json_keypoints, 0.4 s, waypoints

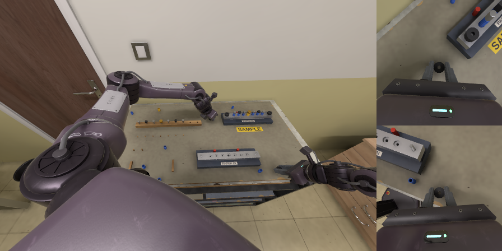R 550 -169 43, 22 45 -87, 90 -44 0, 26. L 653 255 43, 49 -10 -87, -20 -98 0, 27. Base. Head 36 50. Camera 121 46 624, 52 38 -77, 59 -81 0
{"right": {"points": [523.8, -222.9, 146.8, 529.5, -158.8, 43.0, 570.6, -178.8, 43.0]}, "left": {"points": [594.2, 267.4, 147.4, 647.8, 232.2, 43.4, 657.3, 278.0, 43.2]}, "base": [0.0, 0.0, 0.000], "head": [0.628, 0.868]}

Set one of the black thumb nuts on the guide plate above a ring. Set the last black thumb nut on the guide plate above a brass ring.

{"right": {"points": [518.5, -163.9, 202.4, 540.5, -106.8, 98.7, 558.3, -117.5, 98.6]}, "left": {"points": [528.6, 236.1, 195.9, 587.9, 222.3, 91.9, 589.0, 243.2, 91.9]}, "base": [0.0, -0.1, 0.000]}
